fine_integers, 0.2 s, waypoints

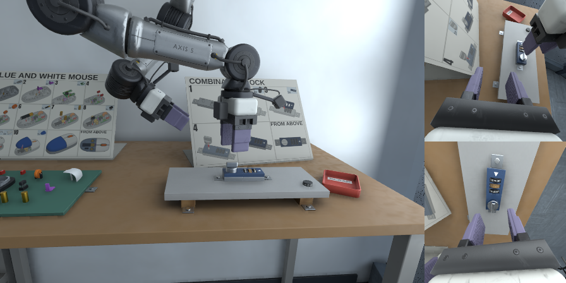R 203 61 126, 0 0 -100, 85 -53 0, 46. L 39 62 156, 61 55 -57, 67 -74 0, 46. Base. Camera 480 -409 275, -56 78 -26, 81 59 3
20285,6145,12562,27420,15245,22,4589,3941,6228,15641,-23571,-9040,-12258,4599,0,0,0

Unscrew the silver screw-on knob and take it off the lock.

19967,6311,10662,27432,15248,22,4289,3912,6261,15639,-23571,-9038,-12254,4599,0,0,0
